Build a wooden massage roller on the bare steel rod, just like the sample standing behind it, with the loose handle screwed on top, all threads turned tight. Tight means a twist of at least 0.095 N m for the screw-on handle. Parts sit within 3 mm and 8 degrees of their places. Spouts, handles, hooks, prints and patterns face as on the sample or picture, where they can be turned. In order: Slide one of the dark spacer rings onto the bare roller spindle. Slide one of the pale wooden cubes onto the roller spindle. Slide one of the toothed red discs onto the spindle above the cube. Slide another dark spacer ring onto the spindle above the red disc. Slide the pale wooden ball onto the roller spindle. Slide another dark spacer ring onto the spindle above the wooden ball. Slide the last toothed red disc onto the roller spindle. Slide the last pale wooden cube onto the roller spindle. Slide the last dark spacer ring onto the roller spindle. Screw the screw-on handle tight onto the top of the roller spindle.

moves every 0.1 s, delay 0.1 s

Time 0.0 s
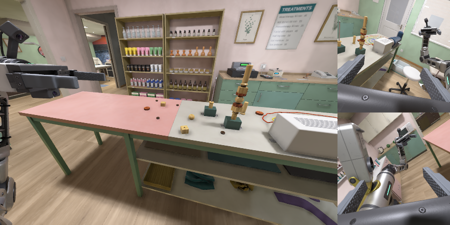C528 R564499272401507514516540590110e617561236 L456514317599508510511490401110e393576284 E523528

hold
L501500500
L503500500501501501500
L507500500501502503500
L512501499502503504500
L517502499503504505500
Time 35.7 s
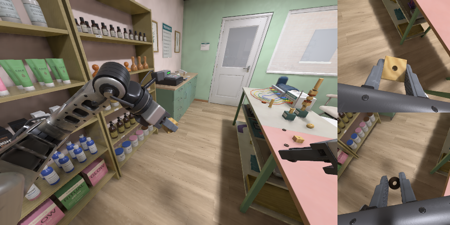C528 R570554300487574566598500520022e622555226 L501554330557574536553500415037e410554315 E523528

B540500501
B544500502
B547500502
B550500502
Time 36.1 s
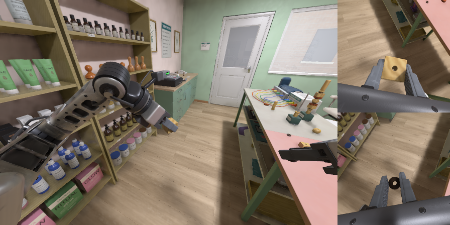C528 R570554300487574566598500520022e623555228 L501554330557574536553500415037e411554317 E523528

B553500502
B557500502
B560500502
B562500502
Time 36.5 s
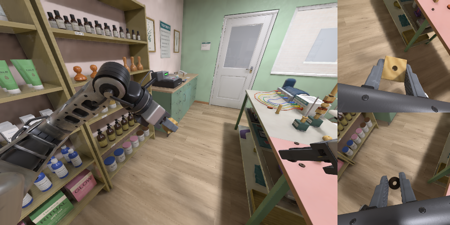C528 R570554300487574566598500520022e622555226 L501554330557574536553500415037e411554315 E523528

B564501503
B566501503
B569500502
B571500502
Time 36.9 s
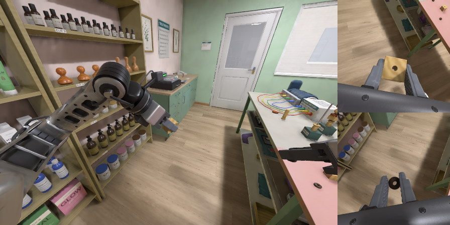C528 R570554300487574566598500520022e622555226 L501554330557574536553500415037e411554315 E523528

B572500503
B573500503
B574500503
B575500503
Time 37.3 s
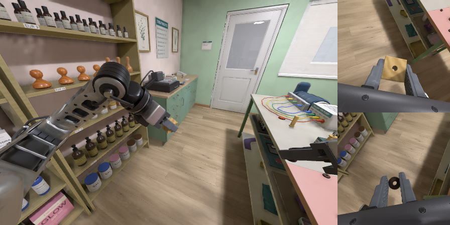C528 R570554300487574566598500520022e622555225 L501554330557574535553500415037e411554315 E523528

B576500503
B576500502
B576500502
B576500503
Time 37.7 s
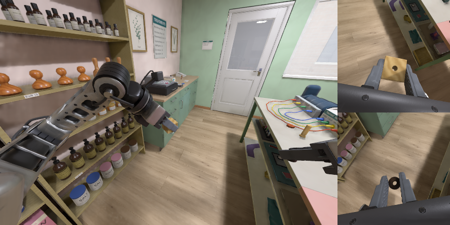C528 R570554300487574566598500520022e622555225 L501554330557574535553500415037e410554314 E523528

B576501503
B575501503
B574500503
B573500503
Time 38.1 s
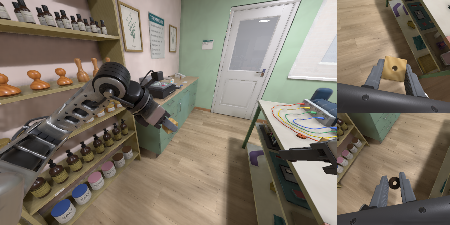C528 R570554300487574566598500520022e622555225 L501554330557574535553500415037e410554314 E523528

B572500502
B570500502
B568500502
B566500503
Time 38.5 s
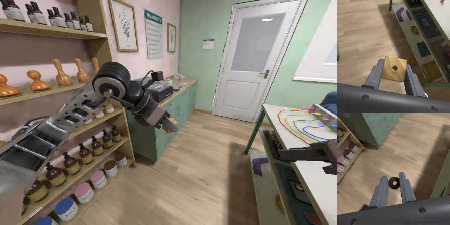C528 R570554300487574566598500520022e622555225 L501554330557574535553500415037e410554314 E523528

B564500503
B561500502
B558500502
B556500502
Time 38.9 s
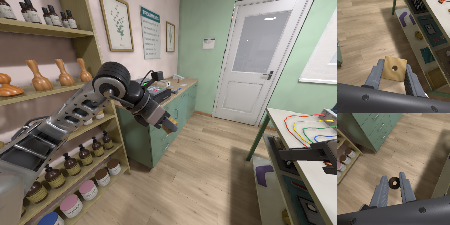C528 R570554300487574566598500520022e622555225 L501554330557574535553500415037e410554314 E523528

B553500502
B549500502
B546500502
B542500501
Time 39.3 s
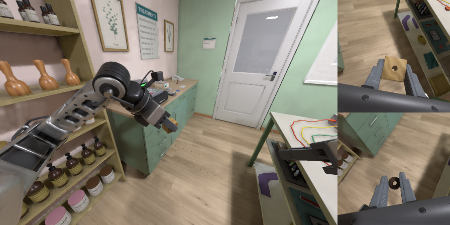C528 R570554300487574566598500520022e622555225 L501554330557574535553500415037e410554314 E523528

B539500501
B535501501
B531501501
B527500501
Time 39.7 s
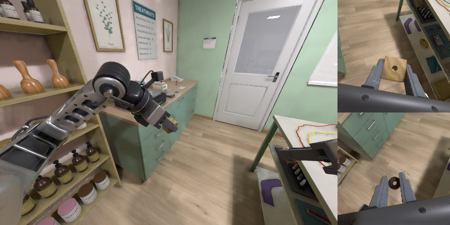C528 R570554300487574566598500520022e622555225 L501554330557574535553500415037e410554314 E523528

B523499501
B518500501
B514500501
B510500500
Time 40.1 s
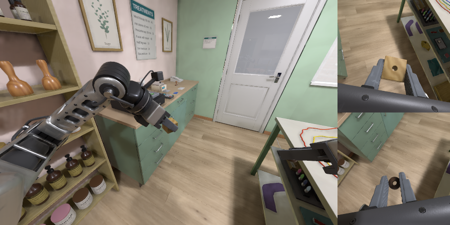C528 R570554300487574566598500520022e621555225 L501554330557574535553500415037e410554314 E523528

B506500500
B502500499
B501500496
B502500489
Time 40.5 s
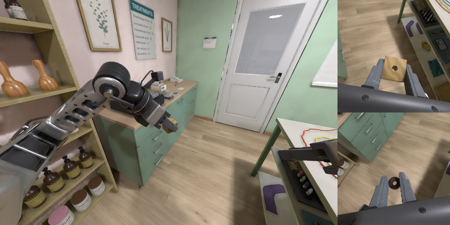C528 R570554300487574566598500520022e622555225 L501554330557574535553500415037e410554314 E523528

B504500482
B505500475
L501500500 B506500469
B507500463
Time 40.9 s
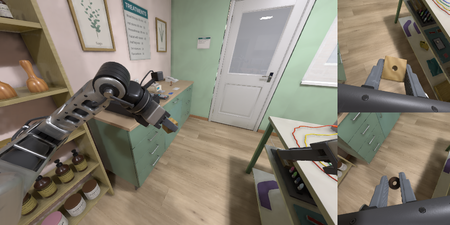C528 R570554300487574566598500520022e622555225 L501554330557574535553500415037e410554314 E523528

R501500500 B509500457
B510499452
B511499446
R501500499 B512499441
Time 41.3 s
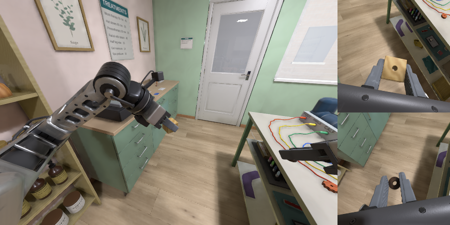C528 R570554300487574566598500520022e622555225 L502554330557574535553500415037e411554315 E523528

B513500436
B514499432
L501500500 B514499429
B515499425
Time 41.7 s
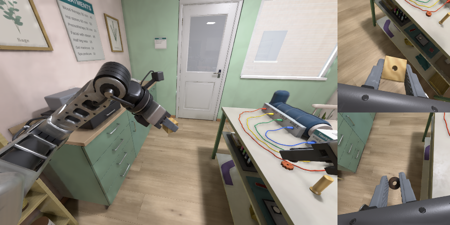C528 R570554300487574566598500520022e622555225 L502554330557574535553500415037e411554315 E523528

B515499422
B516499419
B517499417
B517499416
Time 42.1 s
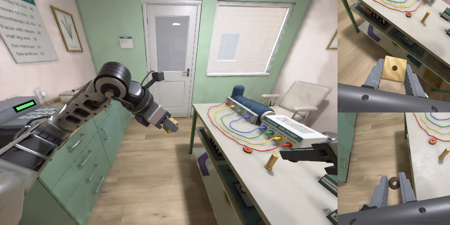C528 R570554300487574566598500520022e622555225 L502554330557574535553500415037e411554315 E523528

B517498415
B517498415
B517499415
B517499415
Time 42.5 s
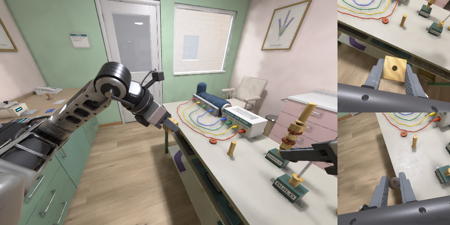C528 R570554300487574566598500520022e622555225 L502554330557574535553500415037e411554315 E523528

B517499416
B517499418
B516499420
B515499423
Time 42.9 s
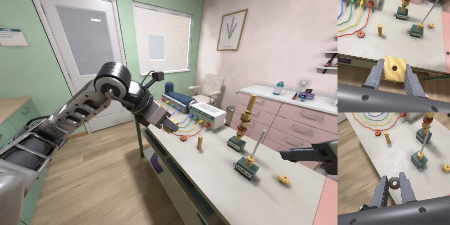C528 R570554300487574566598500520022e622555225 L502554330557574535553500415037e411554315 E523528

B515499426
B514499429
B513499433
B512499438
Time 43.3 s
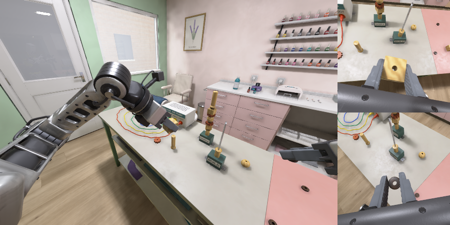C528 R570554300487574566598500520022e622555225 L502554330557574535553500415037e411554315 E523528

B512499443
B511499448
L499500500 B510500453
B508500458
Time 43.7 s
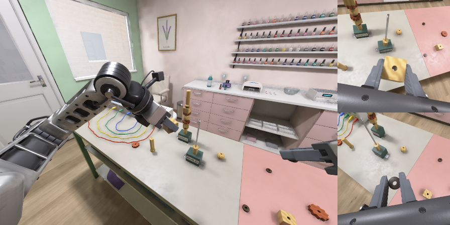C528 R570554300487574566598500520022e622555225 L502554330557574535553500415037e411554315 E523528

R499500500 B507500465
B506500471
B504500478
B503500484
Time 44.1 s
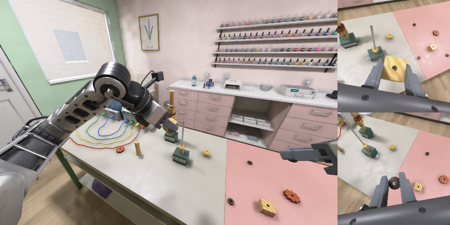C528 R570554300487574566598500520022e622555225 L502554330557574535553500415037e411554315 E523528

R499500500 L499499500 B502500491
R499500501
L499500500
hold
